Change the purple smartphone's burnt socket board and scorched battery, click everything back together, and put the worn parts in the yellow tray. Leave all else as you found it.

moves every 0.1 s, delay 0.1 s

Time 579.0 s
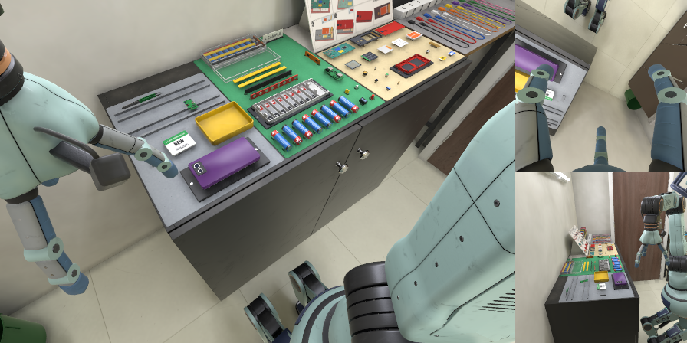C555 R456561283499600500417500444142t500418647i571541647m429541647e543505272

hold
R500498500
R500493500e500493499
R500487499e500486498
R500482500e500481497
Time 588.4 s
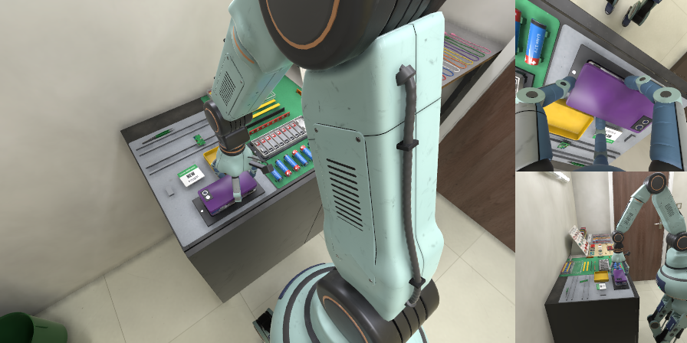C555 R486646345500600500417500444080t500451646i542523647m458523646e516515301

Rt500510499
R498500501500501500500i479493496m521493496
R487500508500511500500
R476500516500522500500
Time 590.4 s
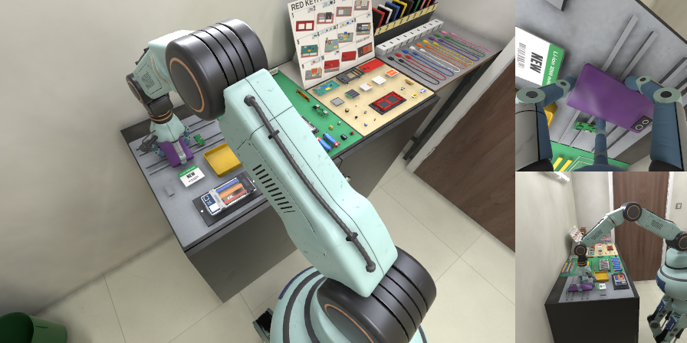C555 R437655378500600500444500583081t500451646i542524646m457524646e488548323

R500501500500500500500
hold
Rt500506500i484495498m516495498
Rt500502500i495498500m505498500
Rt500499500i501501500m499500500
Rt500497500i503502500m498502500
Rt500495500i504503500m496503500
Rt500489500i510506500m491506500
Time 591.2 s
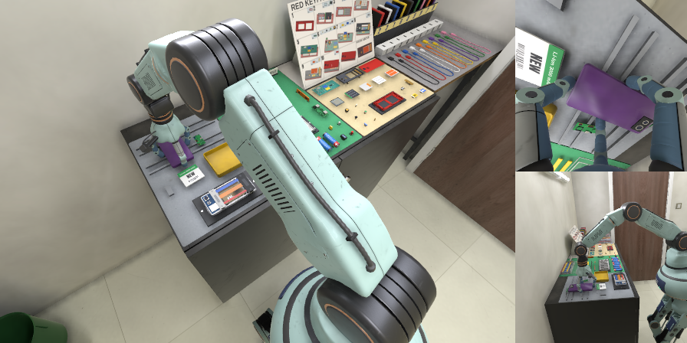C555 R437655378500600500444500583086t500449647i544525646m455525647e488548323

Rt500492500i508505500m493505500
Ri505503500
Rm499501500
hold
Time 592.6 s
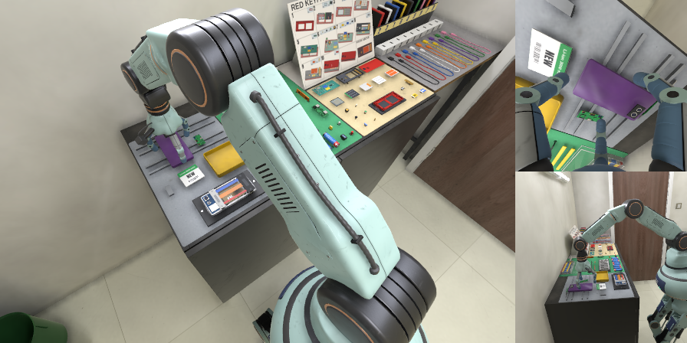C555 R437647378500600500444500583104t500440647i552530647m448530647e489544322

hold
Rt500497501i503502501m497502501
Rt500489501i509505501m491505501
Rt500485501i514509500m485509500
Rt500483499i515509499m485509499
Rt500488499
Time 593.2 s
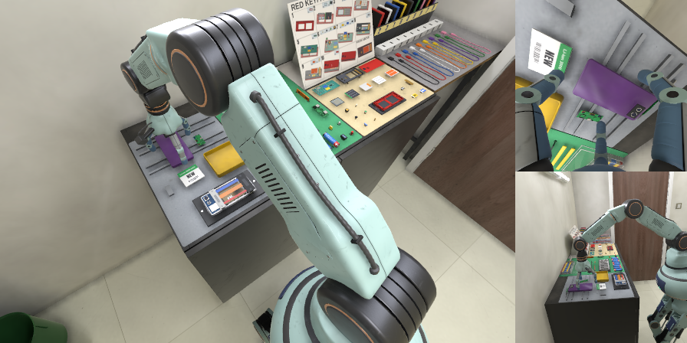C555 R437647378500600500444500583131t500427648i563537648m436537648e489544322

hold
hold
hold
R503500497t500506500i494497500m505497500
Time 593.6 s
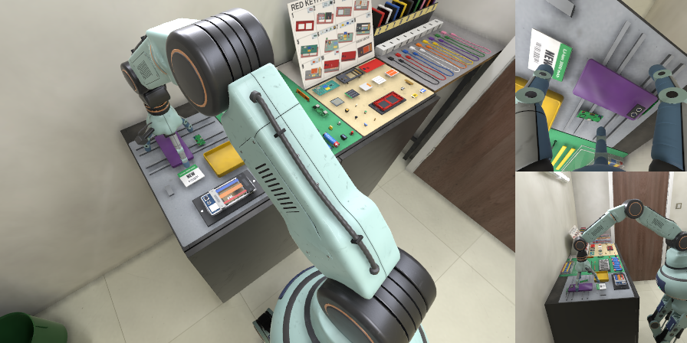C555 R437647378500600500444500583142t500417647i571541646m429541646e489544322

R506499493500499500500t500513500i489494500m511494500
R507498491500498500500i490494500m510494500
R508498490500498500500t500509500i490494500m509494500
R509499489500498500500t500506500i490494500m510494500
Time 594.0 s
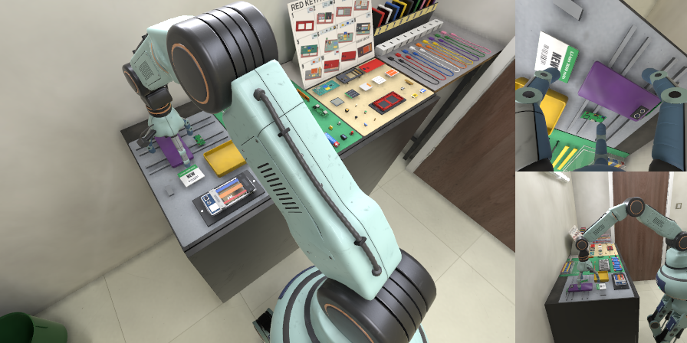C555 R439647375500600500442500582123t500430647i560535647m440535647e491540319

R510499488500498501500t500505500i490494500m510494500
R511500487501497501500t500505500i490494500m510495500
R511499487501497500500t500507500i490494500m510495500
R511499487500498500500t500508500i490494500m510494500
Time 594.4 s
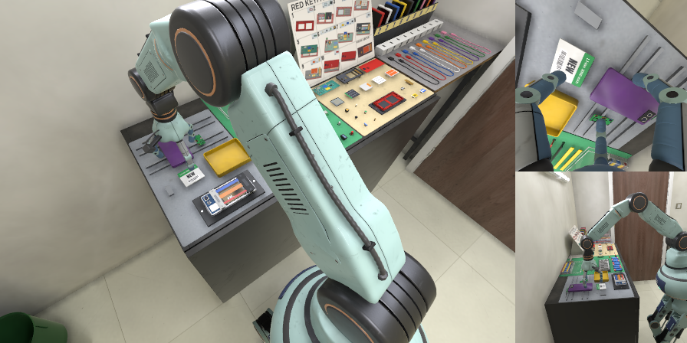C555 R444647370499600501439498579100t500437647i548528647m451528647e494535316

R511500488500498500500t500509500i490494498m510494499
R511500488500498500500t500509499i490494493m510494494
R510500487500497500500t500509499i490494489m510494490
R510500487500497500500t500508500i489494489m511494488
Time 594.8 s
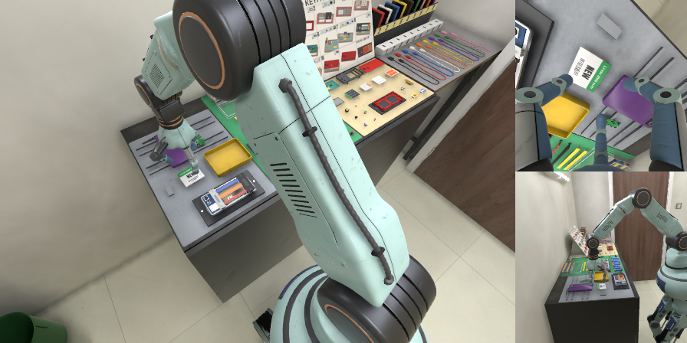C555 R448646364499600502437498577072t500448647i535520642m464521643e497530313

R511500487500498500500t500512494i490494492m510494491
R511500488501498500500t500512491i490494496m510494495
R511500487500497500500t500512488i492496498m508495498
R510500487500497500500t500511491
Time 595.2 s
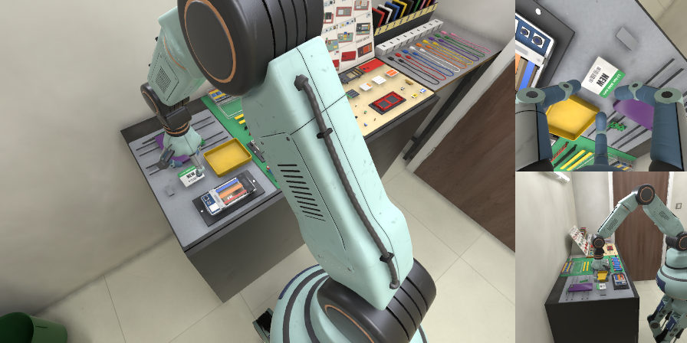C555 R453646359498600503434497575044t500463639i522513633m477513633e500526309

R511500488500498500500t500509495i498499500
R511500488500498500500t500507498
R511500487500498500500t500505499
R510500487501498500500t500505500
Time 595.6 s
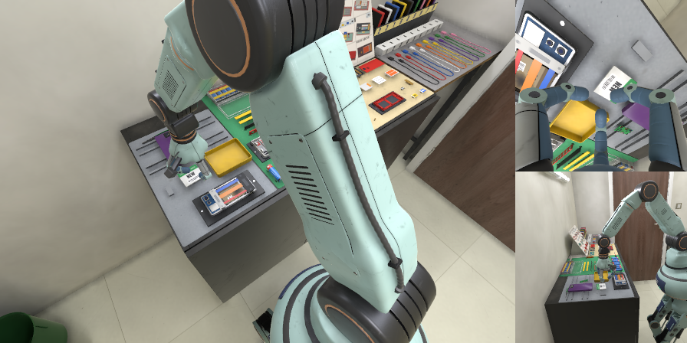C555 R458646353498600503431496572031t500474632i519512632m481511632e503523306

R510500487501497500500
R510499488
R511500488500498500500
R511500488500497500500
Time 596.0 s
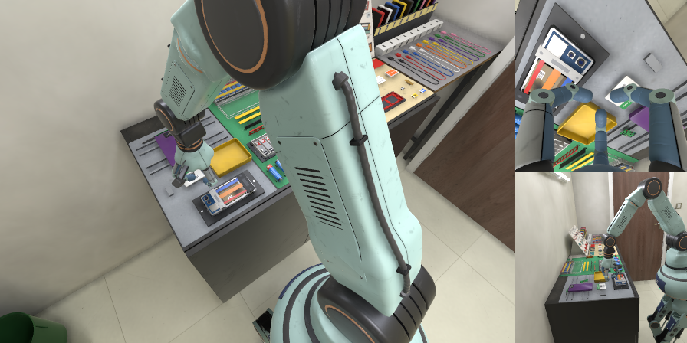C555 R462646348497600504429495570028t500478633i519511632m481511632e506520303

R511500487500497500500
R511500487500498500500
R511500488500498500500
R510500488501497500500
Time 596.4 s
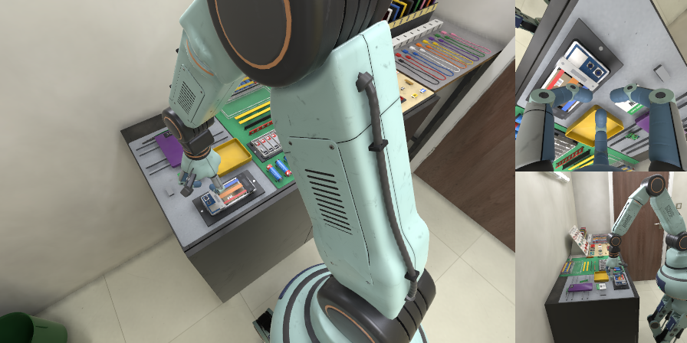C555 R467646342497600504426495567028t500478633i519511632m481511632e509517300

R510500488501497500500
R510502487500498500500
R510503488500498500500
R509503489500498500500
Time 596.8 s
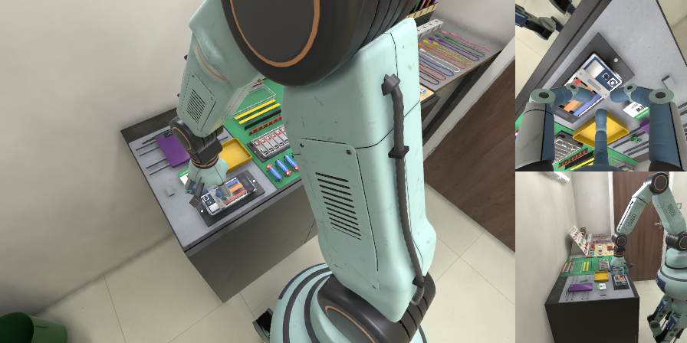C555 R471647337497600505423494564028t500478633i519511632m481511632e511515297

R508503490500498500500
R507504492
R506504493500499500500
R505503494500498500500
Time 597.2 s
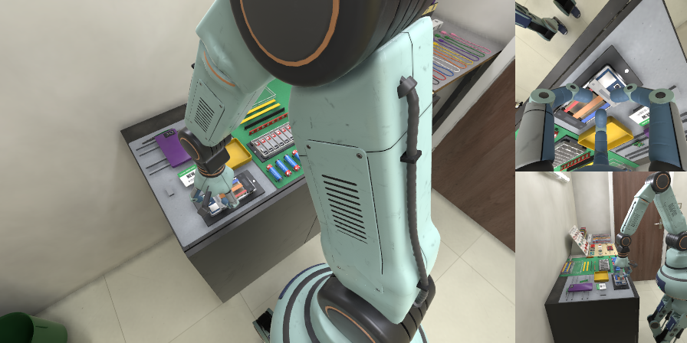C555 R475649332496600506422494562028t500478633i519511632m481511632e512514295

R504503495
hold
hold
hold
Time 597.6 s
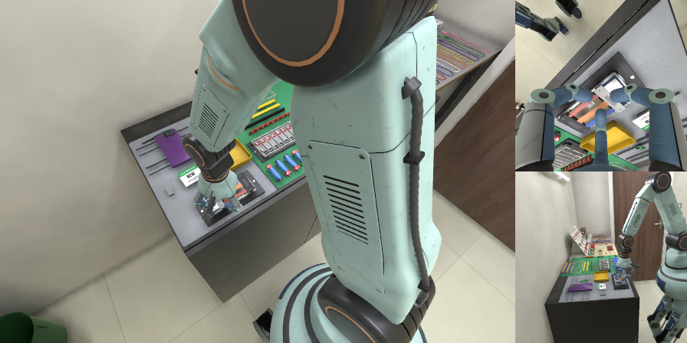C555 R476649331496600505421494561028t500478633i519511632m481511632e512514295

R501508499
R501514498
R500510499
R499503500
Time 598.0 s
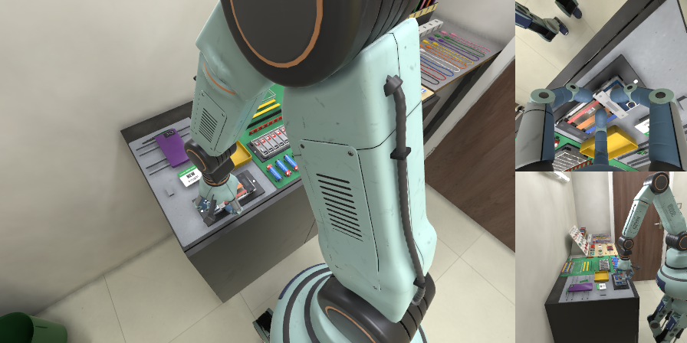C555 R476653330496600505421494561028t500478633i519511632m481511632e510515297

hold
hold
Rt500504500i496497500m504498501
hold
Rt500504500i496497500m504498500
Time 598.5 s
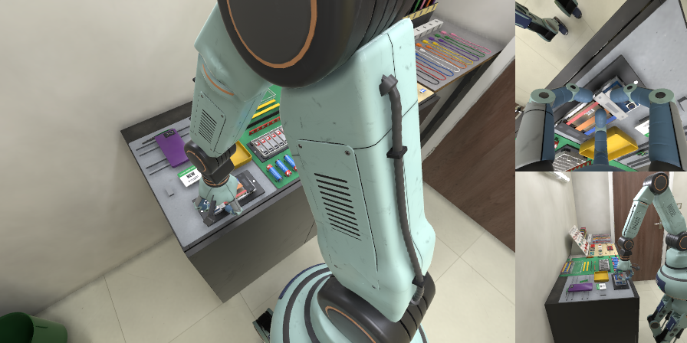C555 R476653331496600505421494561024t500480633i518510633m482510632e510515297

Rt500499500i499500500m501500500
Rt500501499i497498498m504498498
Rt500503498i495497497m505497497
Rt500504498i495497497m505497497
Ri496498498m504498498
hold
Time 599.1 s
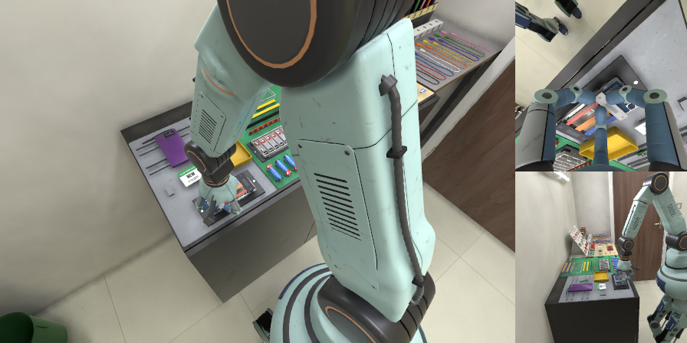C555 R476653331496600505421494561016t500483631i514508632m486508632e510515297

hold
R500496500t500502500
R500492500
R501490500i496498498
R501491500
R500494500t500502499
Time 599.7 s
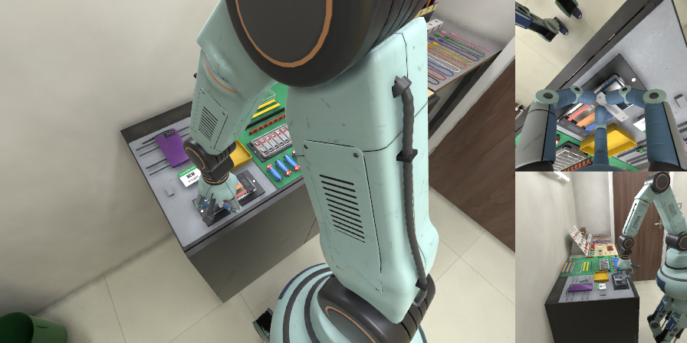C555 R476650331496600505421494561015t500484632i514508632m487507632e512514295

hold
hold
R487500514
R473499528500501499500
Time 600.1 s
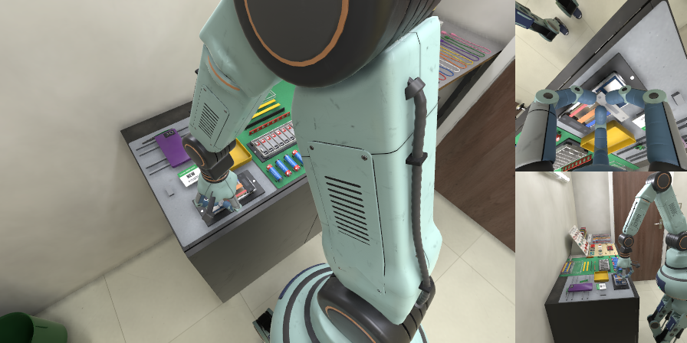C555 R475649331496600505421494561015t500484632i514508632m487507632e511514296

R466499535499501499500
R463499538499500499500
R462500540499500499500
R462501539499500499500
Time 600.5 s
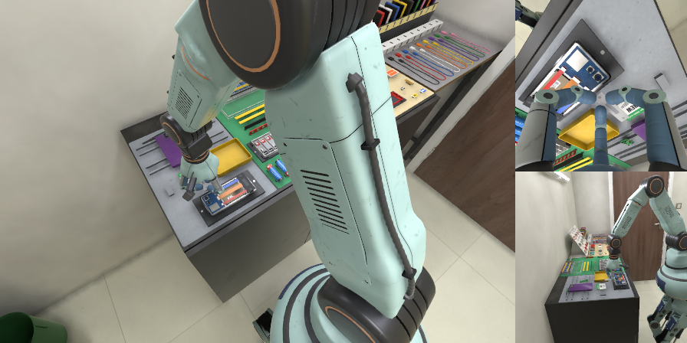C555 R461649347498600504421496561015t500484632i514508632m487507632e502523305

R462500539499500499500i495498497m505499498
R462500539i495498498m504499499
R462501540499501500500t500503498i495498497m505499498
R463503538499501499500
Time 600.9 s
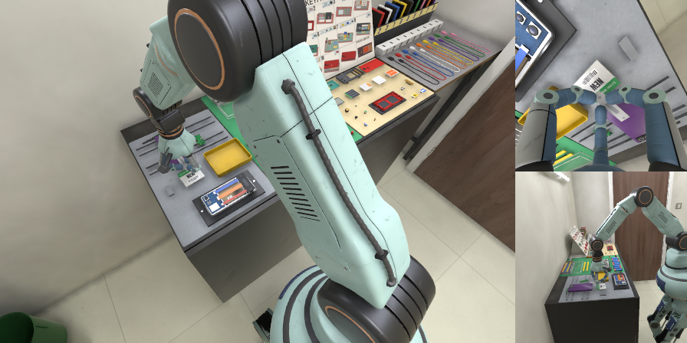C555 R444649364500600502421499562015t500484632i514508632m487507632e492536316

R469507532
R476509524t500503499
R487505514
Rt500501499i496499498m503500498
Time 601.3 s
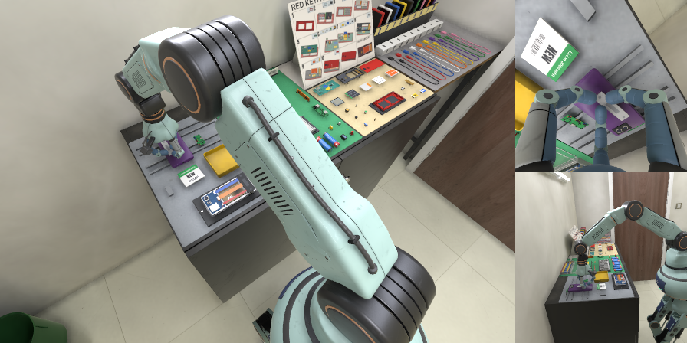C555 R432652377502600500422501562015t500484632i514508632m487507632e486549322

Rt500501499m503500499
hold
R500501500
R500503500500501500500
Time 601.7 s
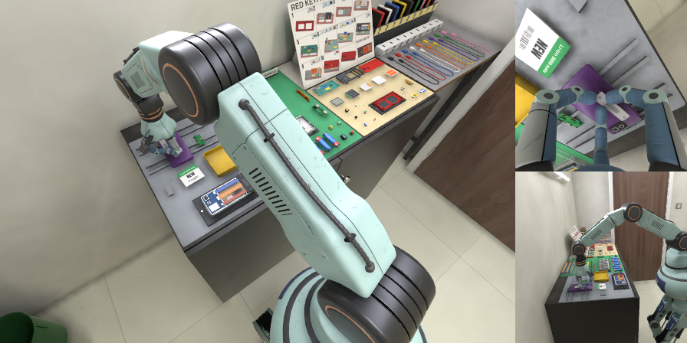C555 R432652377501600501422500562015t500484632i514508632m487508632e486548322

R500505501500502500500
R500505501500502500500
R501505501501502500500
hold
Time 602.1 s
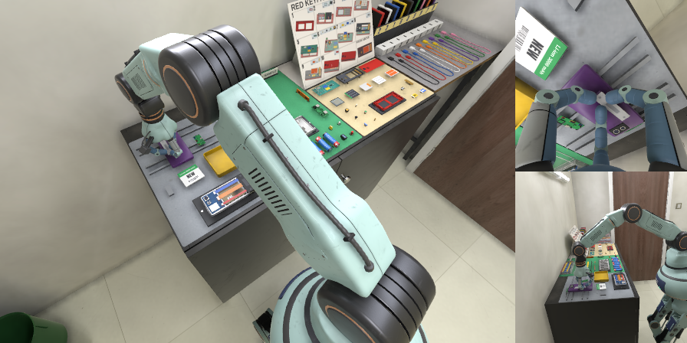C555 R432653378501600501423500564015t500484632i514508632m487508632e485549322

R500501500
Rm502500499
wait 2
R500501500
Ri497499499
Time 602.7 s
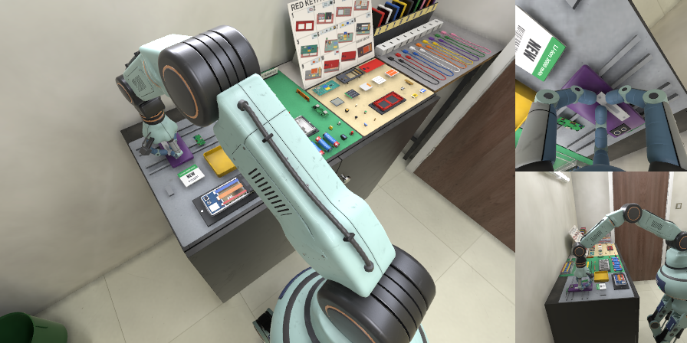C555 R432654378501600502424500565015t500484632i514508632m487508632e485549322

Rt500501500i499500500m501500500
R500502500t500499500i501501500m499501500
Rt500496500i503502500m497502500
Rt500494500i505503500m495503500
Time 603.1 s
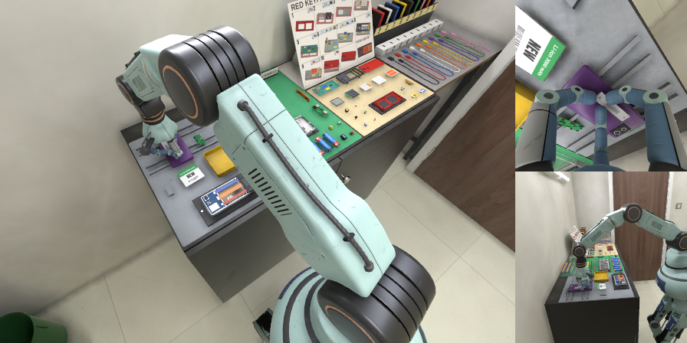C555 R432654378501600502424500565017t500483632i514508632m486508632e485550322

R500501500
hold
Rm498501500
hold
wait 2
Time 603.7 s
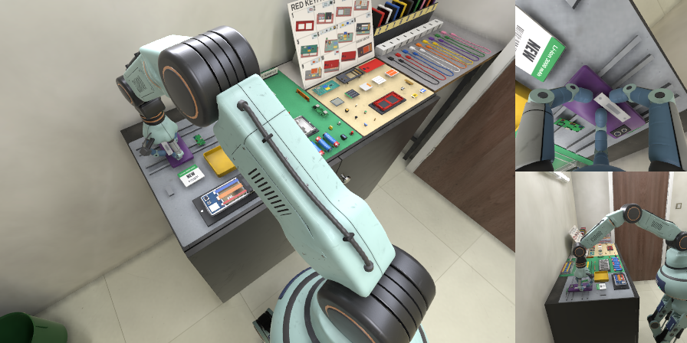C555 R432654378501600502424500565027t500478632i519511632m481511632e485550322

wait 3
R500495500
R502490499500498500500t500496500i503502500m497502500
R514491492500488500500
R527496485500478500500i503502501
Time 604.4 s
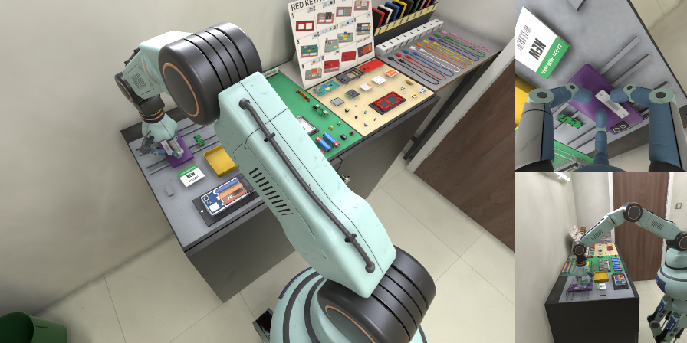C555 R435652376501600502419500559032t500475632i521512632m479512632e487546321

R535498482500472501500
R538498480500469501500
R538498480500468500500
R538499479501467499500
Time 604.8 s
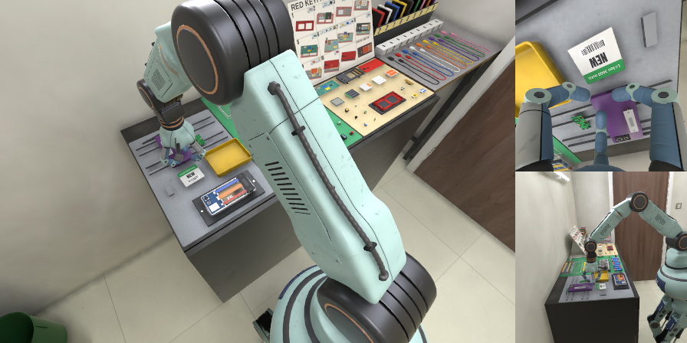C555 R450651368499600503401498517035t500474632i522513633m478513632e496533316

R538499480501468499500
R538498480500469499500
R538498480500468500500
R538499480501468500500
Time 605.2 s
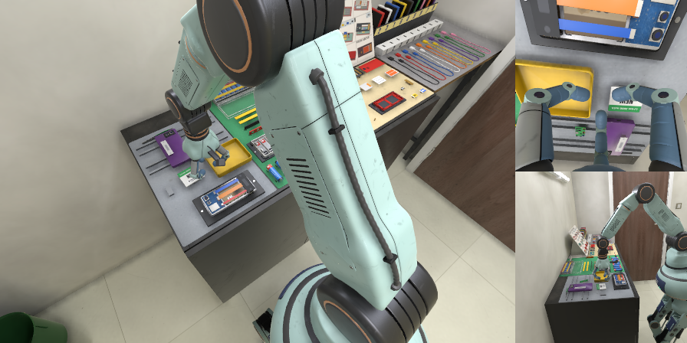C555 R467650359497600504405499469035t500474632i522513633m478513632e505524310

R538499480502468499500
R538498479501468499500
R538498480501468499500
R537499481502469499500
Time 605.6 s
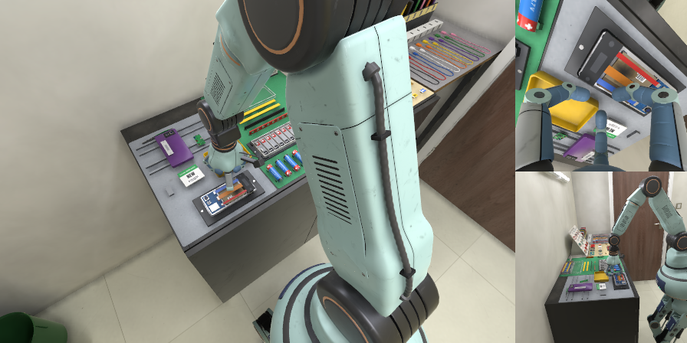C555 R484650350496600505431501428035t500474632i522513633m478513632e515517304

R532499483501473499500
R524499487501479499500
R514500493501488499500
R504500498500496499500
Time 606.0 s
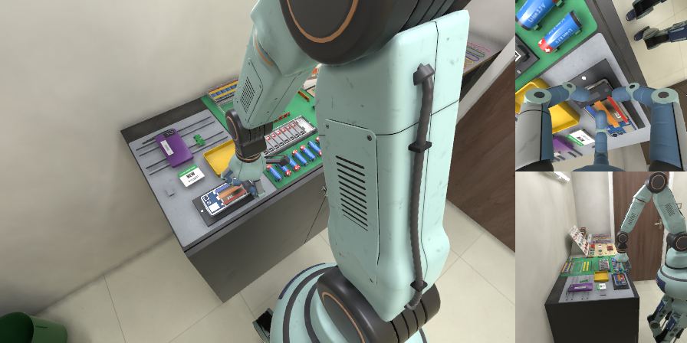C555 R495649344495600506456503410035t500474632i522513633m478513632e520513300

hold
hold
R500508500
R500515501
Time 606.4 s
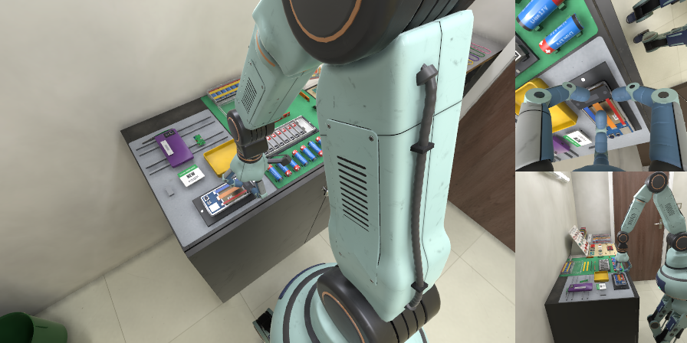C555 R495651344496600506457503410035t500474632i522513633m478513632e519514301

R500511501
hold
Rm499500501
Rt500506501i496497500m503498501
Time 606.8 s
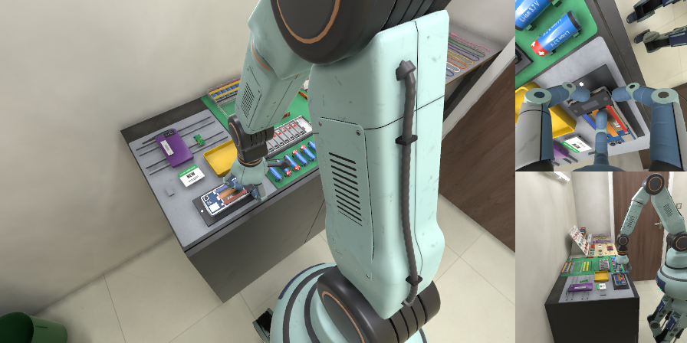C555 R495653344496600506457503410035t500474632i522513633m478513632e518515303

hold
Rt500505500i495497500
R500501500t500504500i496498500m504497501
Rt500499499i499500499m501499500
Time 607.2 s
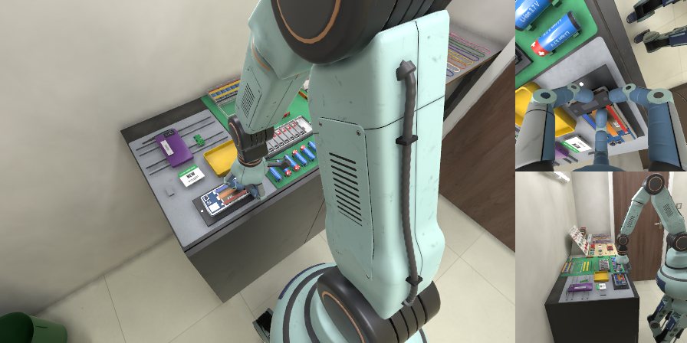C555 R495653344496600506457503410025t500480633i517510633m482511632e518515303

Rt500500499i498499498m501499499
hold
Rt500502499i497498499m503499499
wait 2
R500496500
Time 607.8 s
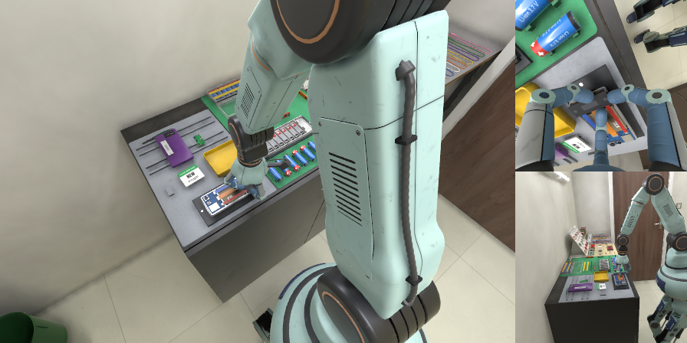C555 R495653344496600506457503410023t500480632i516509632m483510632e518515303

R500492500
R500490500t500502499i497499499m502498499
R500491500i498499499
R500494500
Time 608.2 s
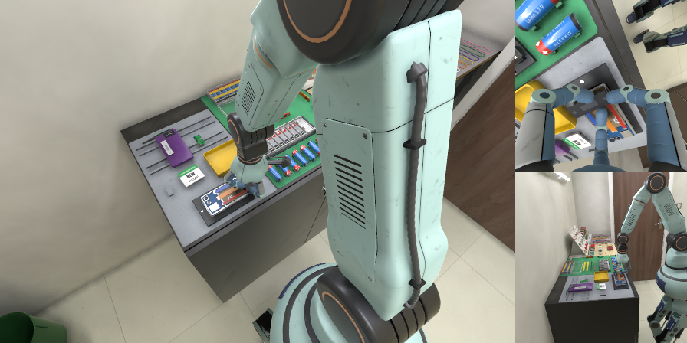C555 R495650344496600506457503410021t500480632i515509632m484510632e520513300

hold
hold
hold
R487501509
R474501518499500499500
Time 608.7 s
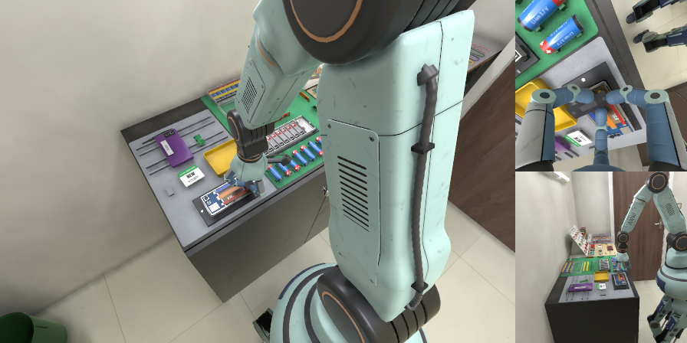C555 R494649345496600506457503410021t500480632i515508632m483510632e519514301

R466502524
R462502527499500499500
R460501527499500500500
R460501527498500500500
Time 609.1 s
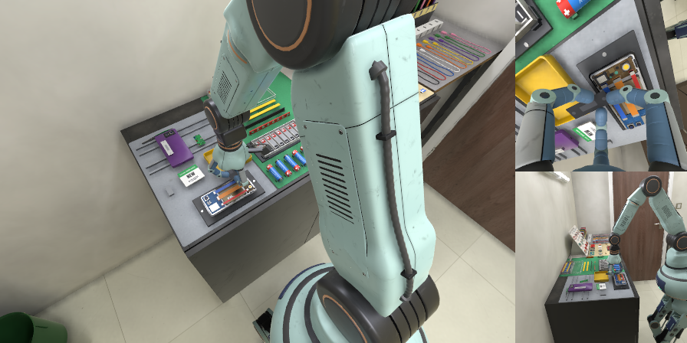C555 R479650355498600504457502410021t500480632i515508632m483510632e510521308

R461501528
R460502528499500500500
R460502527499501499500
R461501527
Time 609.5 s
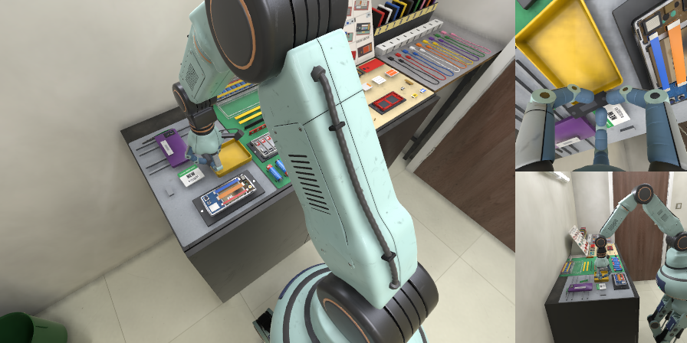C555 R459650369499600501456500410021t500480632i514508632m483510632e501531317

R461501528499500500500
R463502527
R467503522500500500500
R475504516500500500500
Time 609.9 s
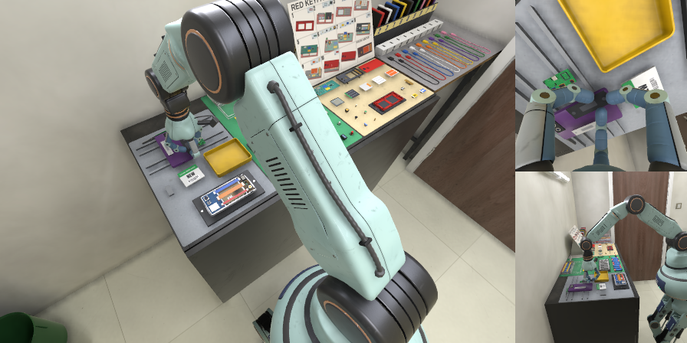C555 R445651379500600499456499410021t500480632i514508632m483510632e492544323

R487503509
hold
hold
hold
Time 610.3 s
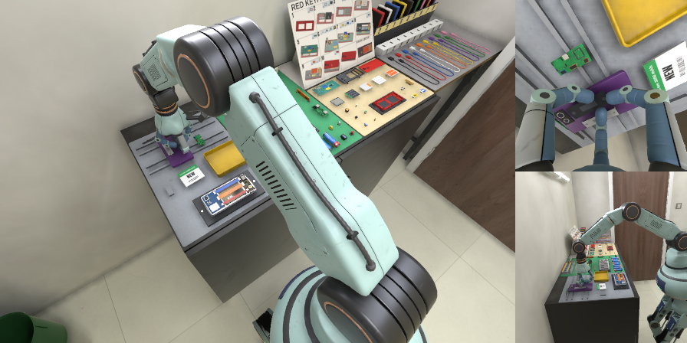C555 R440652382500600499456499410021t500480632i514508632m483510632e490548325

R500502500
R500505500
R500506500500500499500
R501505500
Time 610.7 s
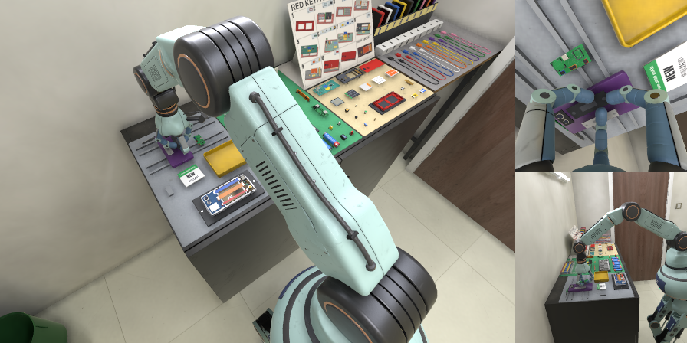C555 R440653382500600499456499410021t500480632i514508632m483510632e489548325

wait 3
R500502500
Rt500501500m501500500
Rt500499500i501501500m499501500
Rt500496500i503502500m497502500
Rt500494500i505503500m495503500
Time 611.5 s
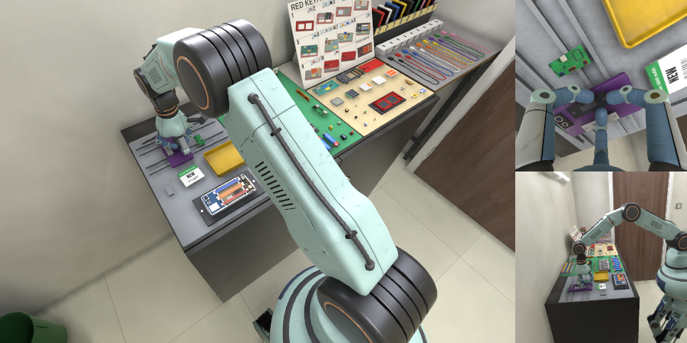C555 R440654382501600499456500410022t500480632i515509631m483510632e489549325

hold
Rt500498500i504502500
hold
Ri502501501
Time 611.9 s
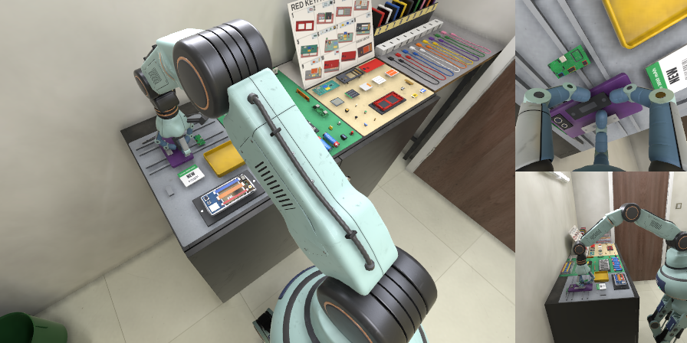C555 R440654382501600499456500410033t500475632i520511631m479513632e489549325

R500501500
Ri501501501m500500501
Rt500500501m499500501
hold
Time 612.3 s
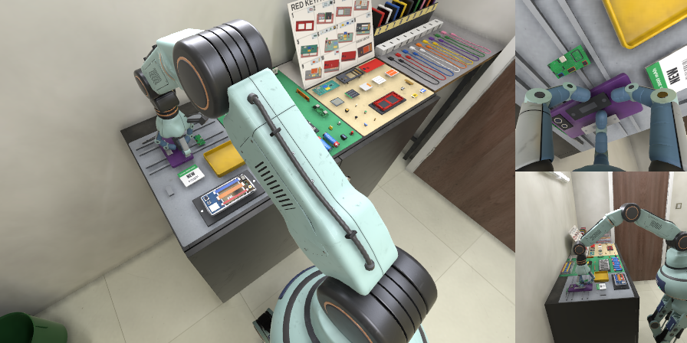C555 R440655382501600499456500410034t500475632i521512632m479513632e489549326

hold
hold
R500494500
R502489498
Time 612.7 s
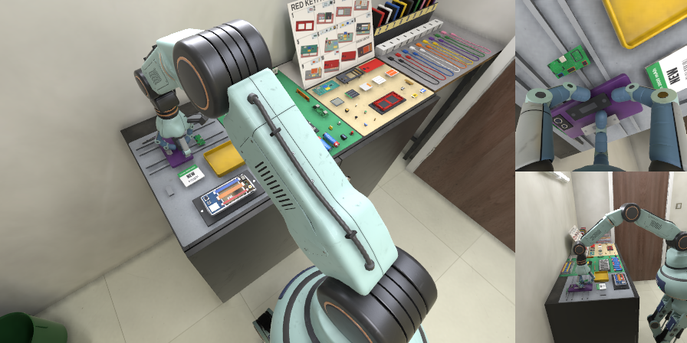C555 R440654382501600499456500410034t500475633i521513632m478513633e489549325

R511490486501496500500
R521496472500492500500t500506500i495497500m505497500
R527498462500489500500t500501499i499499499m501499499
R530498457500487500500t500502499i497498499m503498499
